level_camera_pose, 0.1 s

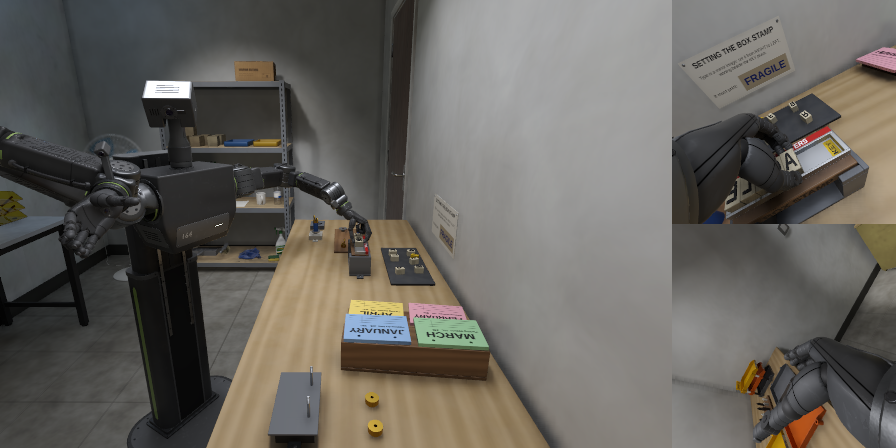R -351 158 538, 77 -2 -64, -59 38 -72, 81, tips 13 -10 103, 18 89 104, 3 90 105, -11 90 102, -24 88 86. L 87 459 1290, 2 95 -32, -100 2 0, 27, tips 13 -18 105, 20 -58 106, 6 -58 105, -8 -34 51, -18 -34 47. Base. Camera 566, 0 29 96, 100 0 0
R412540384577498436441538428081t500500500i500500500m500500500r500500500l500500500 L522615572502595468400502500027t500500500i500500500m500500500r500500500l500500500 B500500500

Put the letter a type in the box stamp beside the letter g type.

L522615572502595468400502500030t500502500i500499500m500499500l501501500
